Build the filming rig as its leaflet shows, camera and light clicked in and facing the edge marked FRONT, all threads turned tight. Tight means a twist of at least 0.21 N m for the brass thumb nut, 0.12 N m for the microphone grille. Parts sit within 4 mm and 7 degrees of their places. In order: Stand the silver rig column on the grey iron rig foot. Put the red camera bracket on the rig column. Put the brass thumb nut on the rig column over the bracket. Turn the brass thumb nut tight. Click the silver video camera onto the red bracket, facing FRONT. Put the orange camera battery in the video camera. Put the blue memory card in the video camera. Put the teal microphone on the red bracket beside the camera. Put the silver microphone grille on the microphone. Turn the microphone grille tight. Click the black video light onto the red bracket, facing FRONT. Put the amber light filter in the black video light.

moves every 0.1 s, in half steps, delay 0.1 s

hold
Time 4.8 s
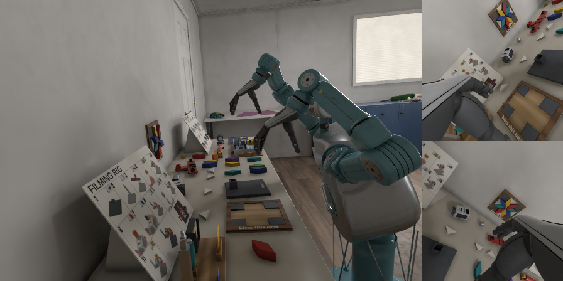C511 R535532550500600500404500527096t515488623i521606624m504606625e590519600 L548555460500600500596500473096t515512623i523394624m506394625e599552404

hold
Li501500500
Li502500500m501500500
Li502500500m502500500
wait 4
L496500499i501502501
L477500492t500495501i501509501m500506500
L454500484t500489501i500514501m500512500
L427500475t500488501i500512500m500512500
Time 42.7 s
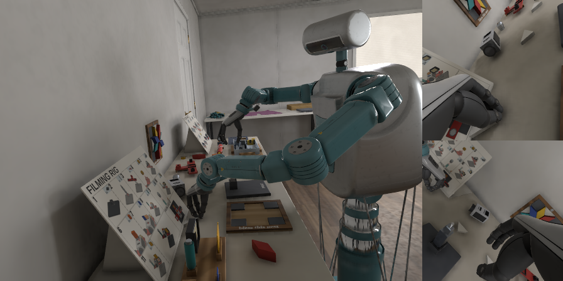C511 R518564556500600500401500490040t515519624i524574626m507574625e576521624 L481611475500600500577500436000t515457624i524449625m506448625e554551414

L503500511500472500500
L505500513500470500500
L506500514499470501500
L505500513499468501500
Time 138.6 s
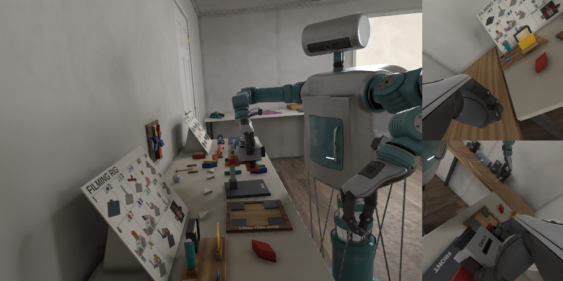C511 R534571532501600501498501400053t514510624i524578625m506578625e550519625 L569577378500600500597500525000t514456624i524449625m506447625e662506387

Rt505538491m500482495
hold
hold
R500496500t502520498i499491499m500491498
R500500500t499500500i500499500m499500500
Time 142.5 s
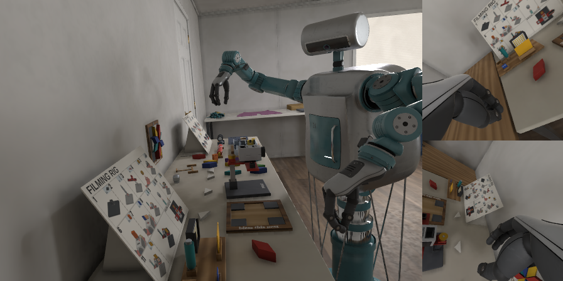C511 R511520567501600500427500431036t515521624i524572625m506573625e565503635 L559577383500600500598500518000t514456624i524449625m506447625e655506386

B501499436
B502499437
B501499444
B501500457
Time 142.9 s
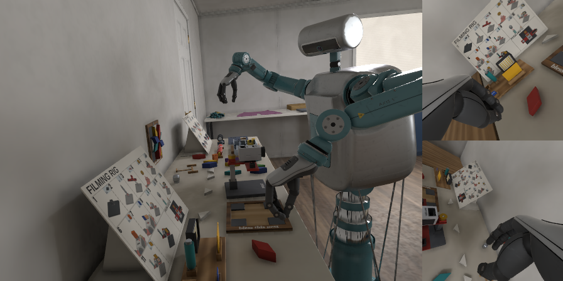C511 R521520591500600500416500446036t515521624i524572625m506573625e587503647 L534576401500600500600500499000t514456624i524449625m506447625e628506385

B501500473
B500500489
hold
hold
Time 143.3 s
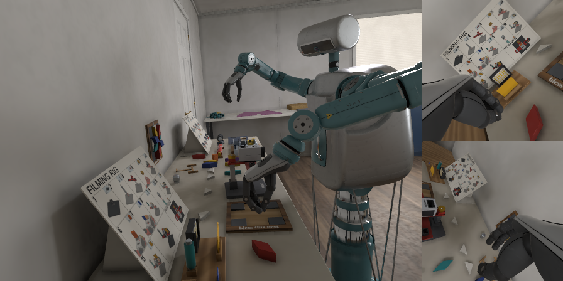C511 R527520599500600499412500453036t515521624i524572625m506573625e599503651 L525577409500600500600500492000t514456624i524449625m506447625e616506387

hold
hold
hold
hold
R497494509500508500500
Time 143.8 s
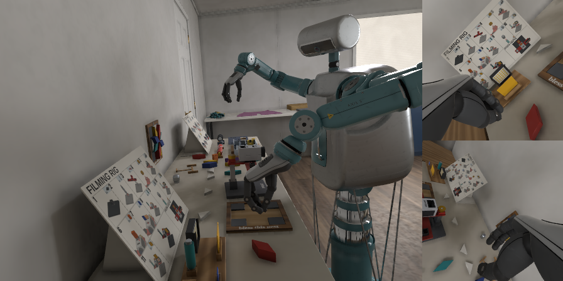C511 R526520599501600500412500452036t515521624i524572625m506573625e599503651 L526577408500600500600500492000t514456624i524449625m506447625e616506387

R491494519500516500500
R482514536500524500500
R474540550500532500500
R472562559500536500500
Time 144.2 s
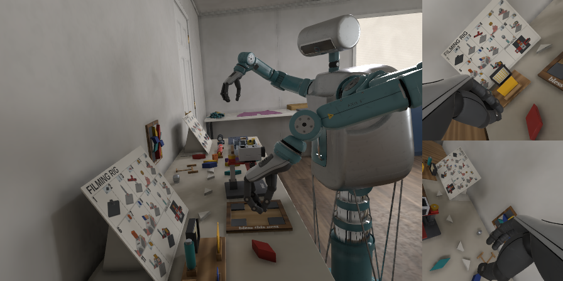C511 R525520603500600500408500462036t515521624i524572625m506573625e599503651 L526577408500600500600500492000t514456624i524449625m506447625e616506387

R472570562501538501500
R470576563501538501500
R469576562500538500500
R469578562500538500500
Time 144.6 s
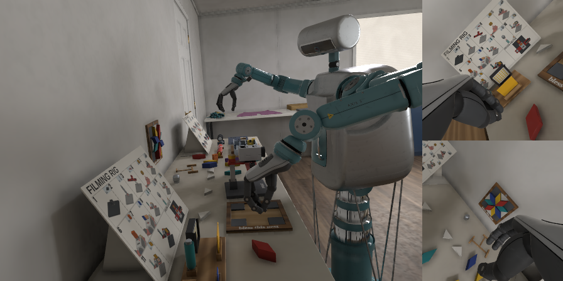C511 R518535616500600500401500489036t515521624i524572625m506573625e603508653 L526576408500600500600500492000t514456624i524449625m506447625e616506387

R469576562501538501500
R470576563501536501500
R470576563501536501500e489510497
R470578560500538500500
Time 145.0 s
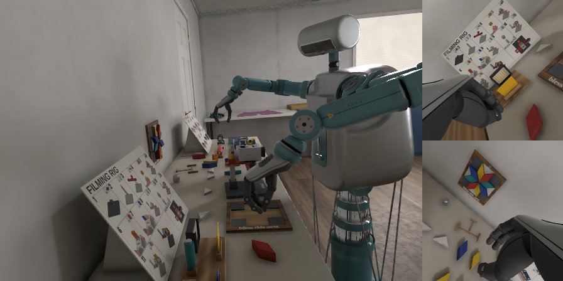C511 R512551629500600499401500517036t515521624i524572625m506573625e603513654 L526576408500600500600500492000t514456624i524449625m506447625e616506387

R470576560501538501500
R469578562501538501500
R469576562501538501500
R470576560500536500500
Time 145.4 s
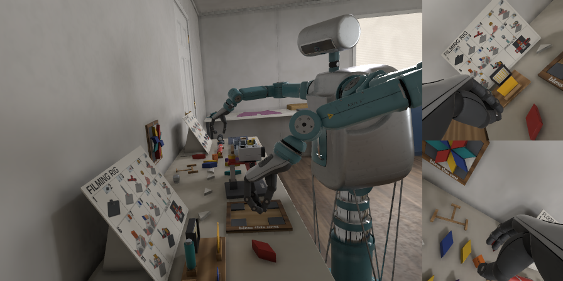C511 R505568643500600500410500543037t515521624i524572625m506573625e598516652 L526577408500600500600500492000t514456624i524449625m506447625e616506387

R472576559500536500500
R474576553501534501500
R477574544501528501500e458522477
R484564532501522501500
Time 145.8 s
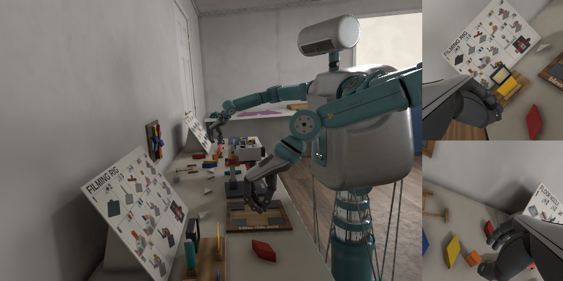C511 R499585655500600500424501566037t515521624i524572625m506573625e590521649 L526577408500600500600500492000t514456624i524449625m506447625e616506387

R491552519501514501500
R496530507500508500500
R499510501
hold
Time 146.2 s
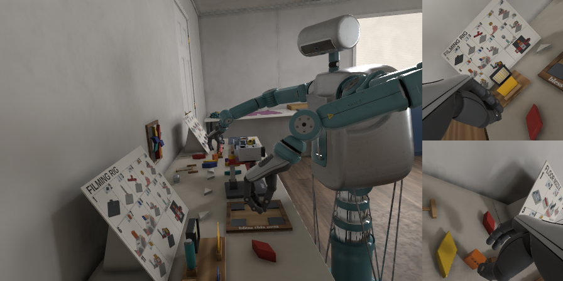C511 R497596660500600500433500574037t515521624i524572625m506573625e584525645 L526577408500600500600500492000t514456624i524449625m506447625e616506387

hold
R497518500
R496534499501502501500
R496538499
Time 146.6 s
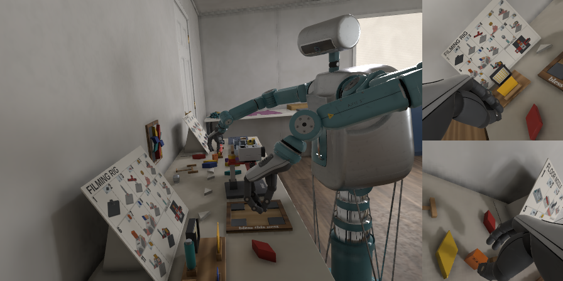C511 R497599660500600500433500574037t515521624i524572625m506573625e583526645 L526576408500600500600500492000t514456624i524449625m506447625e616506387

R499530499
R500516500
hold
R500500500
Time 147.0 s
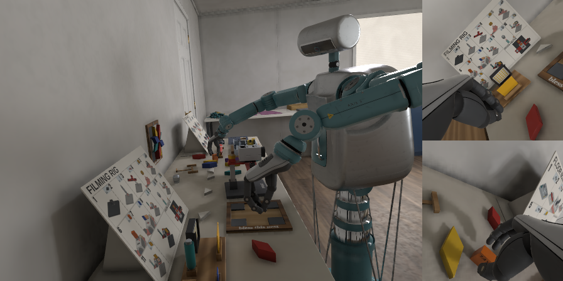C511 R496604660500600500434499575037t515521624i524572625m506573625e582529643 L526577408500600500600500492000t514456624i524449625m506447625e616506387

hold
Rt500503500i500497500m500497500
Rt500505500i500495500m500495500
Rt500505500i500495500m500495500
Rt500505500i500495500m500495500
Rt500504500i500495500m500495500
Rt500504500i500495500m500495500
